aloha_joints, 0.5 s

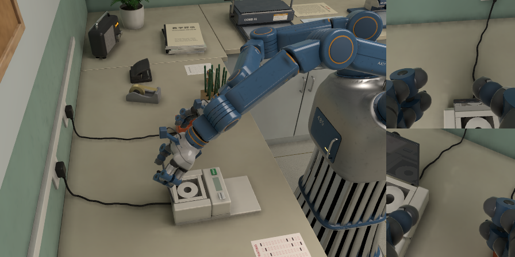R joints 22 94 75 84 35 -69 -37, 678 33 1014, 75 8 -66, 26 -95 17, 66, tips 0 -45 116, 15 43 117, -15 44 117. L joints -15 70 -46 56 56 23 50, 780 212 1050, 70 0 -72, 0 -100 0, 45, tips 0 34 116, 15 -33 117, -15 -33 117. Torso joints 279. Camera 817 852 1703, -14 -76 -63, -98 19 -1
[-0.269, 1.222, -0.807, 0.976, 0.980, 0.393, 0.872, 0.39, 0.000, 0.034, 0.116, 0.015, -0.033, 0.117, -0.015, -0.033, 0.117, 0.379, 1.648, 1.311, 1.472, 0.603, -1.196, -0.651, 0.58, 0.000, -0.045, 0.116, 0.015, 0.043, 0.117, -0.015, 0.044, 0.117, 0.279]

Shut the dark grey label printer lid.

[-0.332, 1.322, -0.828, 0.956, 0.981, 0.338, 0.973, 0.39, 0.000, 0.035, 0.116, 0.015, -0.033, 0.117, -0.015, -0.033, 0.117, 0.702, 1.497, 1.378, 1.735, 0.748, -1.136, -0.806, 0.57, 0.000, -0.045, 0.116, 0.015, 0.043, 0.117, -0.015, 0.044, 0.117, 0.280]
